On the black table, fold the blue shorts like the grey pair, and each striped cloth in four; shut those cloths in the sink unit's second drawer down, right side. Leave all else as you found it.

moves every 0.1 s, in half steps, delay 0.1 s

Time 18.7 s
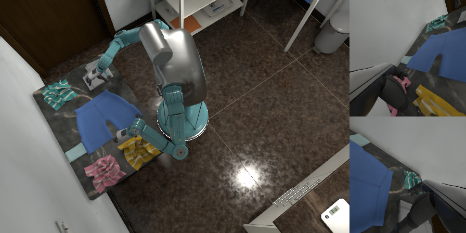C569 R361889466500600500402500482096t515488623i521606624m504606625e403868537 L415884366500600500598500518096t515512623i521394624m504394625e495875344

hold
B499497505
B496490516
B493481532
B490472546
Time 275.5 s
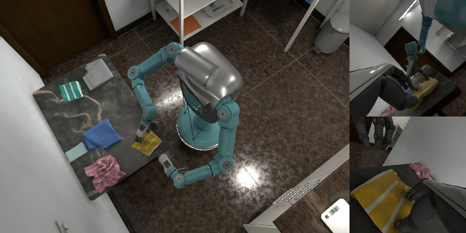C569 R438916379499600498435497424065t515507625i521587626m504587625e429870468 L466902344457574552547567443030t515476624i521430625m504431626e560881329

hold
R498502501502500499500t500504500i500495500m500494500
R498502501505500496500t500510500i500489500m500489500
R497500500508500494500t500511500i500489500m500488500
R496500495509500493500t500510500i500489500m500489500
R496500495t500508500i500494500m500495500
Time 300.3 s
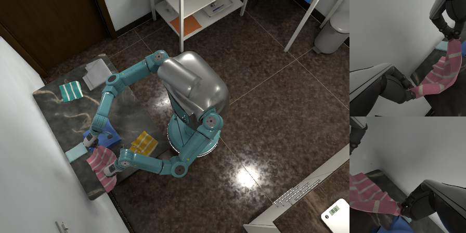C569 R371874353497600498420497440000t514537625i520550625m504544625e403845439 L404874313497600498589504546000t515464625i521450626m504449625e494855317

R496432508497496502500 L501428492498500504500
R499434508498496504500 L502430493
R501438507498498504500e494464505 L502432493498500504500
R501442507 L504436495
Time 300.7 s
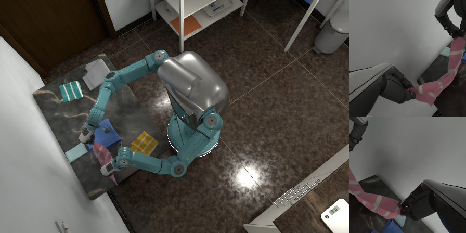C569 R371859355495600496422494438000t514537625i520550625m504544625e402839440 L404858311494600497588507546000t515464625i521450626m504449625e492847316

R501446507498498501500 L505442496498500501500
R503452508498498501500 L503448498498500501500
R503458508498498501500 L503454498
R502464506498498501500 L504458499500500503500
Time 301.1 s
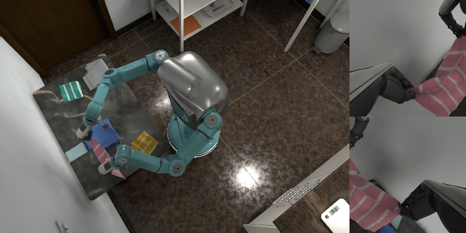C569 R371847356494600494423492437000t514537625i520550625m504544625e401832440 L404846311492600496588509546000t515464625i521450626m504449625e490840316

R501470504 L503464500
R500482503498500501500 L501480502498500501500
L500494500
hold
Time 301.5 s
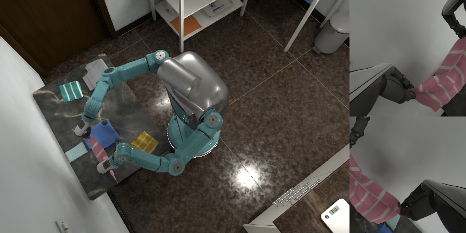C569 R371841357493600493423490437000t514537625i520550625m504544625e401829440 L405838310491599495588511546000t515464625i521449626m504449625e489836316

hold
hold
hold
hold
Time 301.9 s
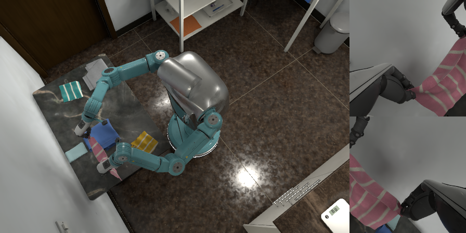C569 R371841357493599493423490437000t514537625i520550625m504544625e401829440 L405838310491599495588511546000t515464625i521449626m504449625e489836316

hold
hold
hold
hold
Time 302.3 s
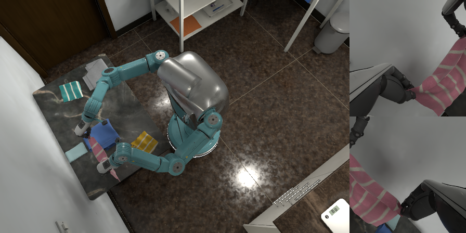C569 R371841357493599493423490437000t514537625i520550625m504544625e401829440 L405838310491599495588511546000t515464625i521449626m504449625e489836316

hold
hold
hold
hold
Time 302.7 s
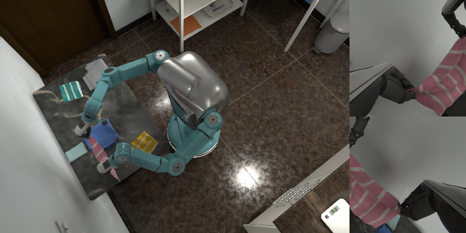C569 R371841357493599493423490437000t514537625i520550625m504544625e401829440 L405838310491599495588511546000t515464625i521449626m504449625e489836316

hold
hold
hold
hold
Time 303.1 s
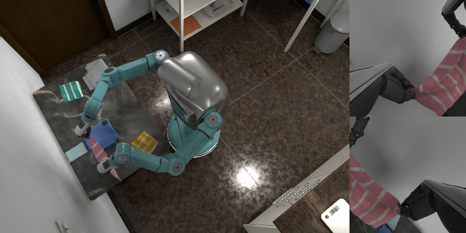C569 R371841357493599493423490437000t514537625i520550625m504544625e401829440 L405838310491599495588511546000t515464625i521449626m504449625e489836316

hold
hold
hold
hold
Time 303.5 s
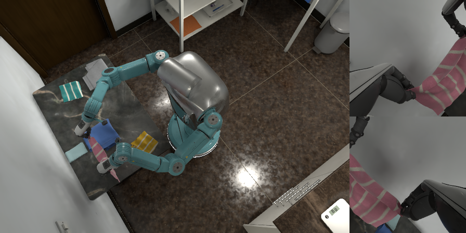C569 R371841357493599493423490437000t514537625i520550625m504544625e401829440 L405838310491599495588511546000t515464625i521449626m504449625e489836316

hold
B499498500
B495491500
R501500502 B490480500
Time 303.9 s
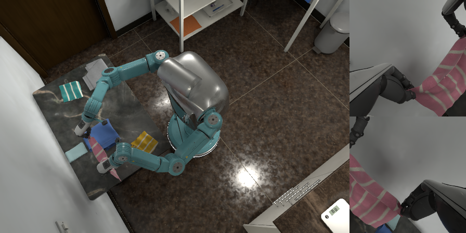C569 R371841357493599493423490437000t514537625i520550625m504544625e401829441 L405838310491599495588511546000t515464625i521449626m504449625e489836317

B486470500
B482461500
B478453500
B475447500
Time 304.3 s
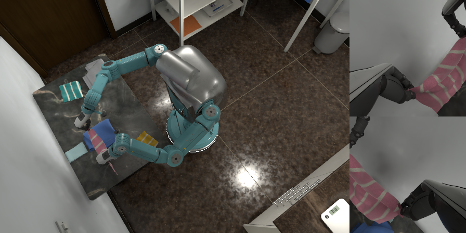C569 R369841371493599493423490437000t514537625i520550625m504544625e399829454 L402838324491599495588511546000t515464625i521449626m504449625e487836330

B473444500
B473443500
B474444500
B475447499
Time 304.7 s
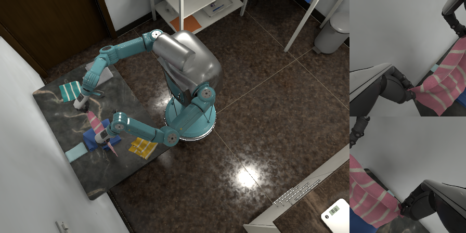C569 R364841398493599493423490437000t514537625i520550625m504544625e394830481 L398838351491599495588511546000t515464625i521449626m504449625e482836357

B477452499
B481459500
B485468500
B489477500
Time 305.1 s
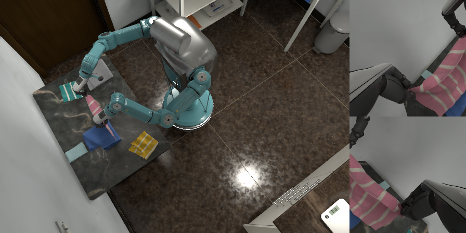C569 R359841422493599493423490437000t514537625i520550625m504544625e389830505 L393838375491599495588511546000t515464625i521449626m504449625e477836381

B494487500
hold
hold
hold
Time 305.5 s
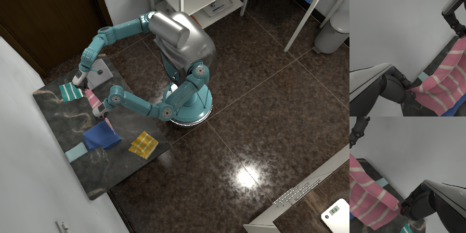C569 R358841429493599493423490437000t514537625i520550625m504544625e388830512 L391838383491599495588511546000t515464625i521449626m504449625e476836388

hold
hold
hold
hold
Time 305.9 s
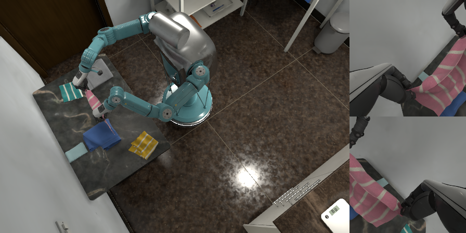C569 R358841429493599493423490437000t514537625i520550625m504544625e388830512 L392838382491599495588511546000t515464625i521449626m504449625e476836388

hold
hold
hold
hold
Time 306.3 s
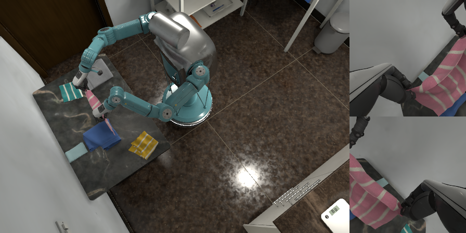C569 R358841429493599493423490437000t514537625i520550625m504544625e388830512 L392838382491599495588511546000t515464625i521449626m504449625e476836388

hold
hold
hold
hold
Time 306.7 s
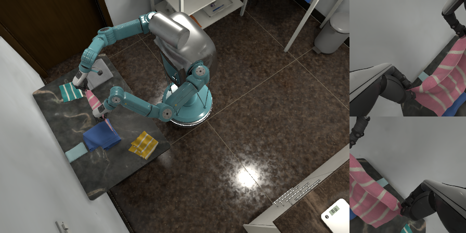C569 R358841429493599493423490437000t514537625i520550625m504544625e388830512 L392838382491599495588511546000t515464625i521449626m504449625e476836388

hold
hold
hold
hold
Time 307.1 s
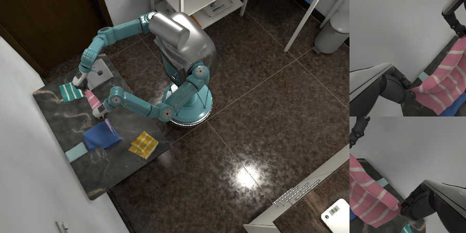C569 R358841429493599493423490437000t514537625i520550625m504544625e388830512 L392838382491599495588511546000t515464625i521449626m504449625e476836388

hold
hold
hold
hold
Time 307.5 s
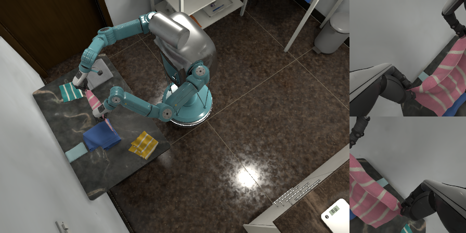C569 R358841429493599493423490437000t514537625i520550625m504544625e388830512 L392838382491599495588511546000t515464625i521449626m504449625e476836388

hold
hold
hold
R504504502 L504506502
R508510507502500499500 L509514505502500499500
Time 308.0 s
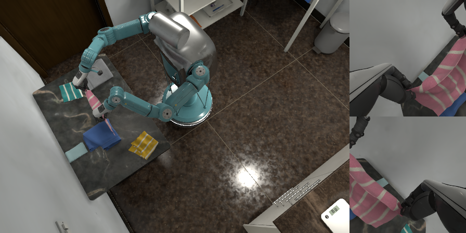C569 R358841429493599493423490437000t514537625i520550625m504544625e388830512 L392838382491599495588511546000t515464625i521449626m504449625e476836388

R509512508 L512518506502500496500
R509512508503500498500 L509518505
R509512508 L509518505502500499500
R511512507 L512520506503500498500
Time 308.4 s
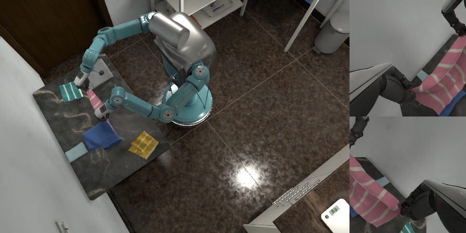C569 R360843430494600495423492437000t514537625i520550625m504544625e387831513 L394842383492600496588509546000t515464625i521449626m504449625e477838387

R511512507503500498500 L512520506502500496500
R511514507 L511522507
R509516505502500496500 L509522505500500497500
R509516508 L509524505502500496500
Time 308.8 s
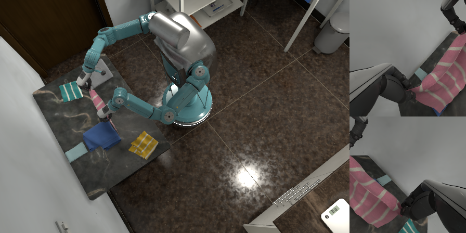C569 R362846432495600496423494437000t514537625i520550625m504544625e387833515 L396846385494600497588507546000t515464625i521449626m504449625e479842386

R509516508 L511526507
R509516508 L511528507
R509518505 L509530505
R509520505 L508532507
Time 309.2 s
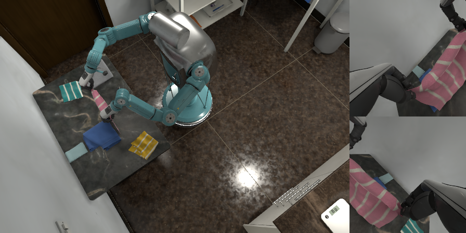C569 R364850434496600496423495437000t514537625i520550625m504544625e386836517 L398852386496600498589505546000t515464625i521450626m504449625e481846385

R511522507 L510532510
R513522510 L513532510
R517522512 L516528511
R519524515 L520528512
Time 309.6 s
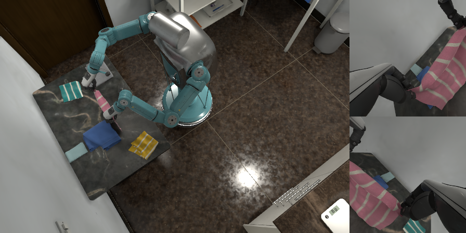C569 R367854435496600496423495437000t514537625i520550625m504544625e386839519 L401859388496600498589505546000t515464625i521450626m504449625e483852385

R524522517 L524524517
R528520519 L529520521
R530516522 L531516524
R531514524 L531514524
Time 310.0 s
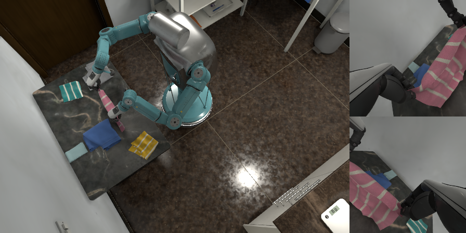C569 R372859439496600496423494437000t514537625i520550625m504544625e385843523 L406864391496600497589505546000t515464625i521450626m504449625e487857384

R533514523 L533514523
R533516523e498506520 L532516521
R530520522 L530518522
R527522522 L529522521
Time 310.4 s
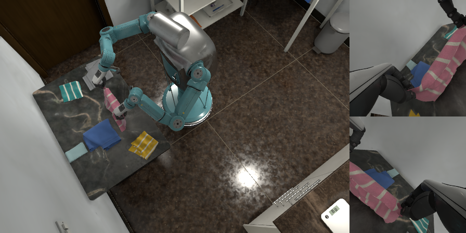C569 R379862444496600496423494437000t514537625i520550625m504544625e385846527 L413867396495600498589505546000t515464625i521450626m504449625e491861383

R528526519 L526526520
R528528519 L526528520e522518496
R525528519 L525528519e525516496
R524528517 L524528517e523518500
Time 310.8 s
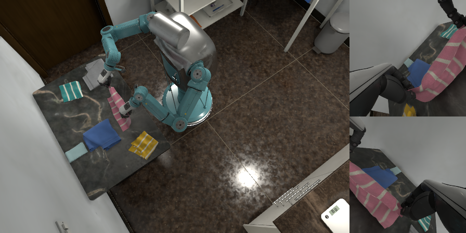C569 R385868448496600496423494437000t514537625i520550625m504544625e385849531 L419873401496600498589505546000t515464625i521450626m504449625e496865383

R522528516 L522528516e521520501
R522528516 L521528514e521520501
R521528514 L519528515e520518500
R519528515 L519528515
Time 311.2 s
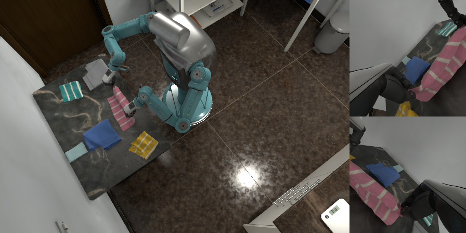C569 R390874452496600496423495437000t514537625i520550625m504544625e386853534 L424879404496600498589505546000t515464625i521450626m504449625e500869383

R518526514 L518528514
R517526512 L517526512
R516526511 L516524511
R516524511 L516524511
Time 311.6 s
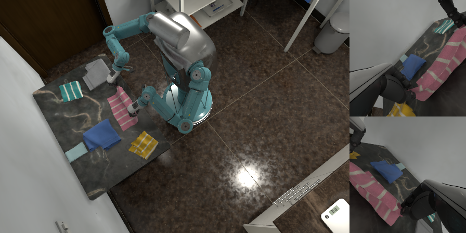C569 R394880455496600496423495437000t514537625i520550625m504544625e387856536 L428885407496600498589505546000t515464625i521450626m504449625e505873383

R513522510 L513524510
R513522510 L513522510
R513522510 L513520510
R512520509 L512520509
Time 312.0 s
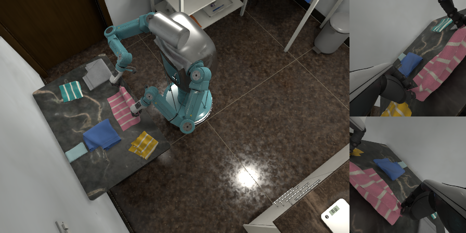C569 R397885457496600496423495437000t514537625i520550625m504544625e388859538 L431890410496600498589505546000t515464625i521450626m504449625e508876384

R512520509 L512520509
R511518507 L512520509
R511518507 L511518507
R511518507 L511518507
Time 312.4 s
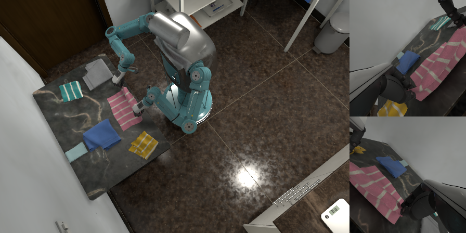C569 R400889459496600496423495437000t514537625i520550625m504544625e389862540 L434894411496600498589505546000t515464625i521450626m504449625e511878385

R511518507 L509518505
R508518507 L509516505
L505512504
R501502502 L501504502
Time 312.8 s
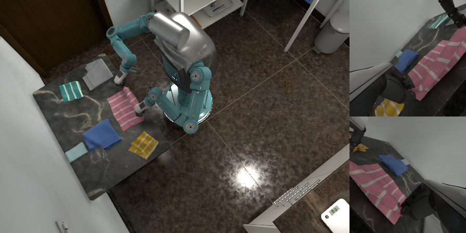C569 R402893460496600496423495437000t514537625i520550625m504544625e390864542 L436898413496600498589505546000t515464625i521450626m504449625e514880385

hold
hold
R500500500
hold
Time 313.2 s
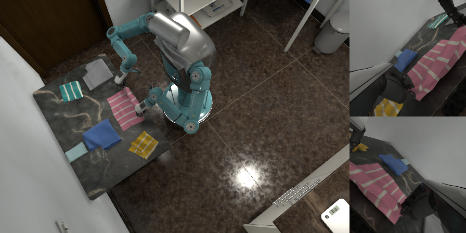C569 R402893461496600496423495437000t514537625i520550625m504544625e390864542 L436898413496600498589505546000t515464625i521450626m504449625e514880385

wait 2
R493500498502500499500 L492500496
R485502494503500498500 L484500492502500499500
R479502493503500498500 L478500492502500496500
R478502494503502498500e494488499 L477502490502502496500
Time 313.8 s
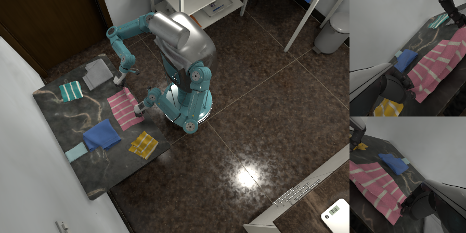C569 R400894460497600498423497437000t514537625i520550625m504544625e390864542 L434898412497600498589504546000t515464625i521450626m504449625e513880385

R477504493504502495500 L477502490504502495500
R477506493504502495500 L476502488504500495500
R474508492504502495500 L473502488504500495500
R473510491505502496500 L472504487504502495500
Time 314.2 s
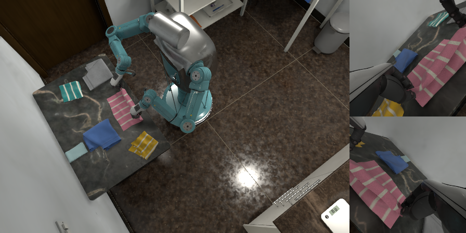C569 R395895458501600501422501438000t514537625i520550625m504544625e389862541 L429899410501600501589499546000t515464625i521450626m504449625e509879386

R470512491505502496500 L471504485504502495500
R470512491504504495500 L469508486502500496500
R471518492504504495500 L467512487502502496500
R471522492502504496500 L469516486502502496500
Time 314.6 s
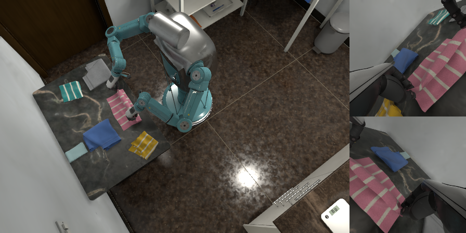C569 R389897457505600504421506440000t514537625i520550625m504544625e389862540 L422900407505600503589494545000t515464625i521450626m504449625e504877387

R471526492503504498500 L470518488502502496500
R474526492503504498500 L473520491
R477528493502504499500 L477522490500500497500
R481526495500504500500 L481522492
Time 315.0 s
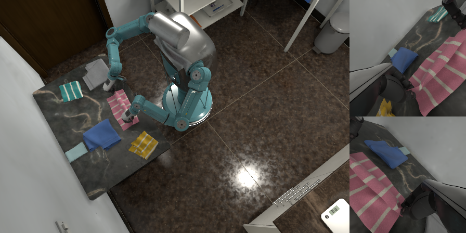C569 R383903455507600506419510442000t514537625i520550625m504544625e389863539 L416904404508600504590491543000t515464625i521450626m504449625e500877388

R485526497 L485520494
R488524497498502501500 L489520496500500503500
R492522496 L492520496498500504500
R493520498497502502500 L492518496
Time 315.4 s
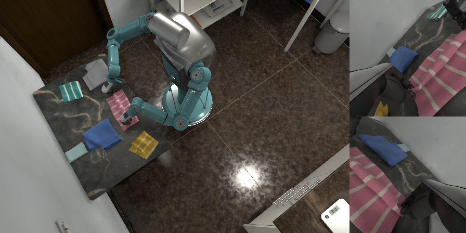C569 R379908454507600505418509444000t514537625i520550625m504544625e390865539 L413909403508600504590491544000t515464625i521450626m504449625e498878390

R494520499 L493516498500500503500
R494518499500502503500 L493514498500500503500e503500498
R496512498 L496510498
hold
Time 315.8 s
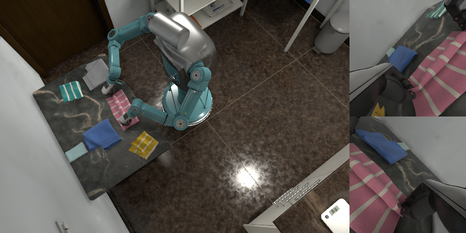C569 R378913454506600504417507444000t514537625i520550625m504544625e391867539 L411912403506600503590493544000t515464625i521450626m504449625e499878390

hold
R501498502
hold
Rm500499499
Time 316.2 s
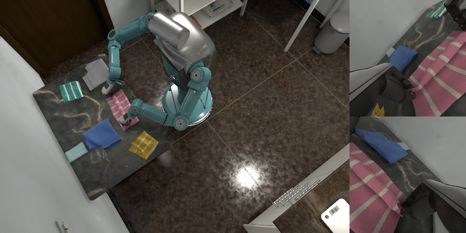C569 R378913454505600504417507445000t514537625i520550625m504544625e391867539 L411912403506600503590493544000t515464625i521450626m504449625e499878390

Rt502507498i500497499m500504500 Lt501490497i499503499m501500499
Rt501498499i501508501m500511501 Lt500500499i500493500m500492500
Rt501493500i501514501m500516501 Lt500506499i500488500m500488500
Rt501492500i500515500m500516501 Lt500508499i500485500m500488500
Rt501493500 Li500490500
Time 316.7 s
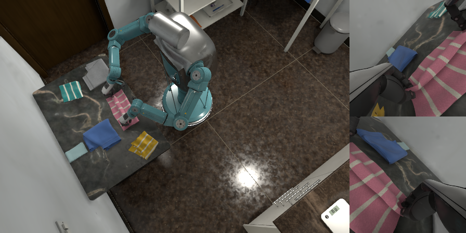C569 R378913454505600504417507445003t514536624i521554627m504553625e391867539 L411912403506600503590493544005t515464624i521445626m504443625e499878390

Ri500505499 Li500496500m500497500
Rt500499500 Lt500501500
hold
hold
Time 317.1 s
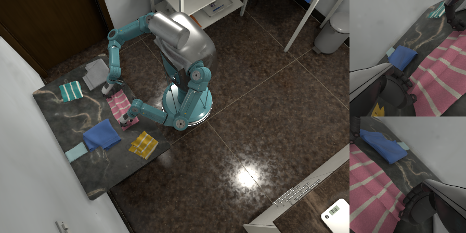C569 R378913454505600504417507445020t515529624i521565626m504564625e391867539 L411912403506600503590493544021t515471624i521435626m504435625e499878390

hold
hold
hold
R499500498
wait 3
R502500499497500502500 L501502502498500504500
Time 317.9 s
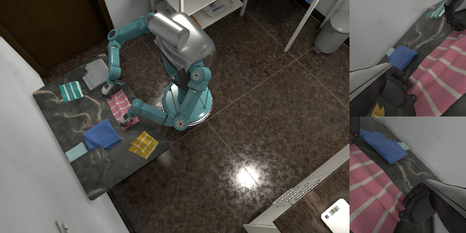C569 R378913454505600504417507445020t515529624i521565626m504564625e391867539 L411912403506600503590493544021t515471624i521435626m504435625e499878390

R502502499495498506500 L501504502496502508500
R503504500493498511500e501500512 L500504500495502509500
R503506500493500511500 L497504500493500511500
R502504499492500509500 L496504501494500512500
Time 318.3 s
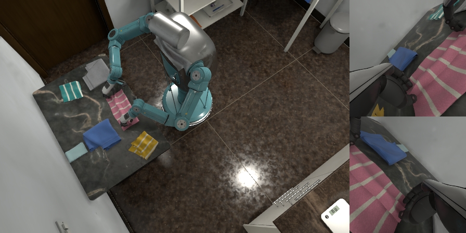C569 R378913453501600501417501444020t515529624i521565626m504564625e392868540 L411913403501600501590499543021t515471624i521435626m504435625e501879390

R500504497491498512500 L496504498494500512500
R502502496490498513500 L493504498493498513500
R501502494490498513500 L492502499492498516500
R495500491489498516500 L489500496491498517500
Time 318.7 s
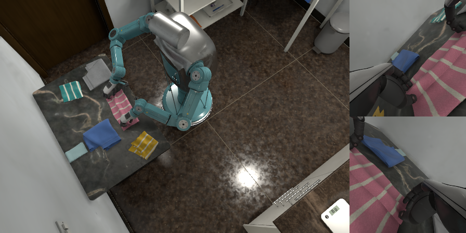C569 R378914452492600495418491443020t515529624i521565626m504564625e393869542 L410914402492600496590509543021t515471624i521435626m504435625e504881391

R492498486488498517500 L487498490491498517500
R489498483488498517500 L484498489491496517500
R486500483489498516500 L483500488491496517500
R482500484491500512500 L480500488494498515500
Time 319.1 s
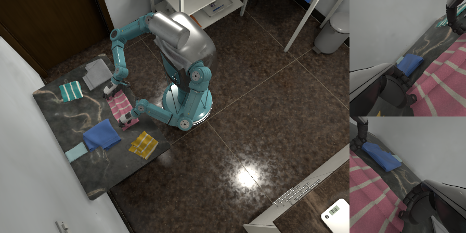C569 R376913449481597486421476443020t515529624i521565626m504564625e394872543 L406913400479597489587524544021t515471624i521436626m504435625e506884392

R478500484492500509500 L482500486494500512500
R478498484492500509500 L482498486495500509500
R480498488495500509500 L483498488495500509500
R484498489496500508500 L485496491496500508500
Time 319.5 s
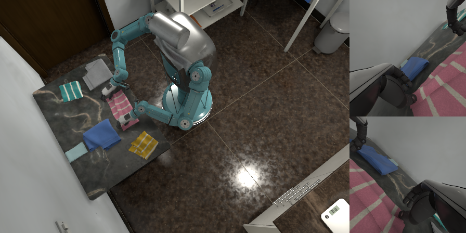C569 R372913446473594480423466445020t515529624i521565626m504564625e395873542 L402913397470594484584534543021t515471624i521436626m504435625e506885393

R485496491495500506500e496496495 L488496491496500505500
R488490494 L489492493498500504500
R489486496497500502500 L492488496498500504500
R494486495497500502500 L495486496498500504500
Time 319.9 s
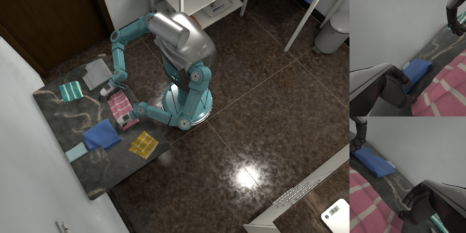C569 R368912444469592477425461446020t515529624i521565626m504564625e395872541 L399912395466592482582539543021t515471624i521436626m504435625e505885393

R495486496 L496486495
R496490498500500503500 L498490497
hold
R500500500500500500500
